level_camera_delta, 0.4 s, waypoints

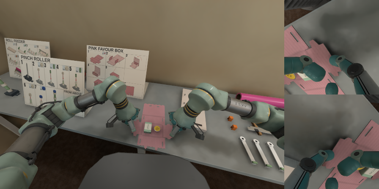R 153 489 282, -24 97 3, -96 -24 14, 12, tips 0 -3 148, 16 9 108, -17 10 108. L -49 490 310, 24 97 -4, -96 24 13, 12, tips 0 4 149, 16 -10 108, -17 -9 109. Base. Head 3 42. Camera 515, 0 67 74, 100 0 0

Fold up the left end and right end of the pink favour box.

R490480501501499508499t500507497i500500501m500500501 L510480498499500492499t500492496i500500500m500500500 B500500500
